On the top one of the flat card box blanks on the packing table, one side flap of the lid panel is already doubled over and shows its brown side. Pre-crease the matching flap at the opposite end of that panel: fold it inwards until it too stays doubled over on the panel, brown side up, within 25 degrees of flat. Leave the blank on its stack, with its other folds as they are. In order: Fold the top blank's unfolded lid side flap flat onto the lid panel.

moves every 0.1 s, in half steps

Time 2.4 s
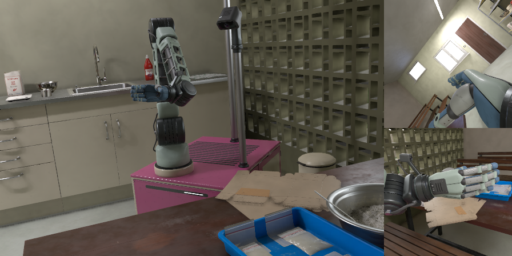C513 R456540578494489401401486508081t513490603i518589604m503590605r489590602l476588586e463487701

R502498501
R507500498504502500500
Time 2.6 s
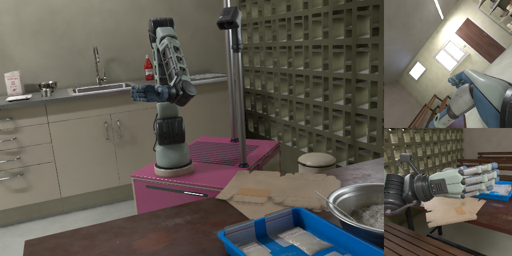C513 R456540578494490401401486508081t513490603i518589604m503590605r489590602l476588586e463487701

R519502494510508497500
R533502487517514496500
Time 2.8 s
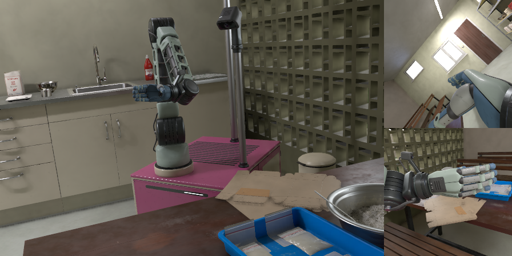C513 R458540577489494401401487511081t513490603i518589604m503590605r489590602l476588586e464487700

R548506480526518493500
R558512477529516496500
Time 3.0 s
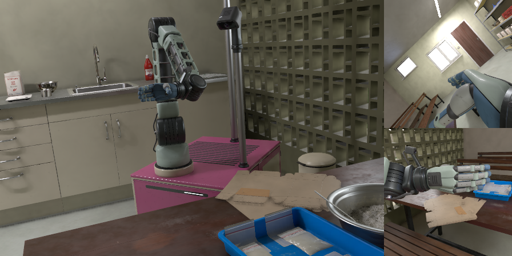C513 R464542574483505402402488517081t513490603i518589604m503590605r489590602l476588586e464487696

R562516478529506502500
R563522479526494510500
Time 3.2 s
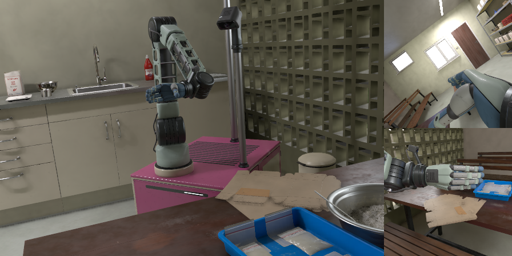C513 R470544572481515403403484516081t513490603i518589604m503590605r489590602l476588586e465486692

R565526482523484517500
R566530482523478519500
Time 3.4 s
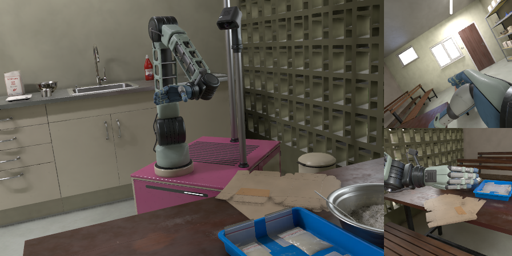C513 R477548570487523404403476508081t513490603i518589604m503590605r489590602l476588586e466486688

R566530484523476519500
R563532487523478519500
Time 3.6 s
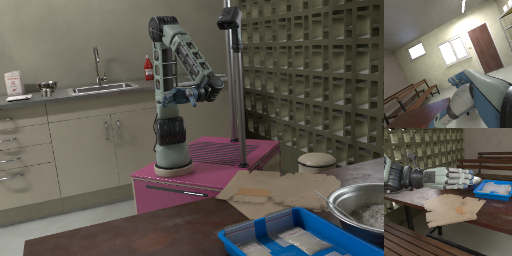C513 R485551568493530405405469497081t513490603i518589604m503590605r489590602l476588586e467486685

R564534490523480519500
R564534490523480517500
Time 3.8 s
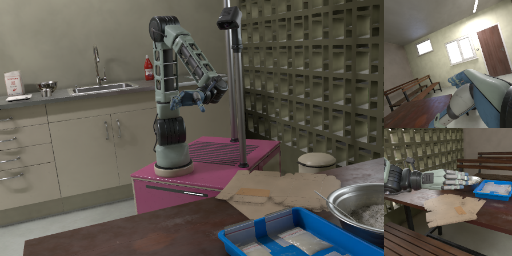C513 R492556567497538408408463488081t513490603i518589604m503590605r489590602l476588586e468486682

R564534490523480517500
R563536492523478519500
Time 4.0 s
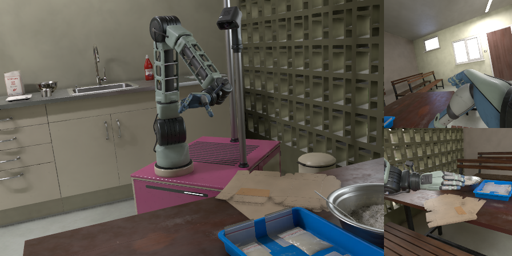C513 R499560566501546411412459477081t513490603i518589604m503590605r489590602l476588586e469487679

R563538492521478519500
R563538492521478519500
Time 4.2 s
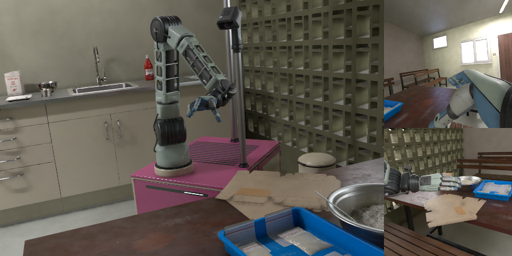C513 R506565565505554416417455467081t513490603i518589604m503590605r489590602l476588586e471487676

R562536493521478519500
R562536493521478519500
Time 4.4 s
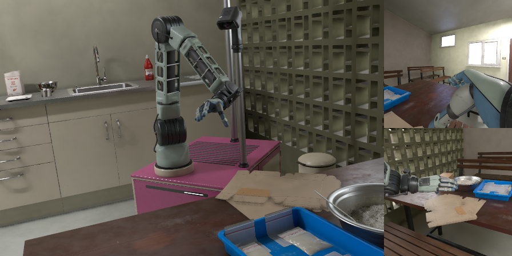C513 R513569564507561421424452456081t513490603i518589604m503590605r489590602l476588586e472488672

R562538493521478519500
R562540493523478519500
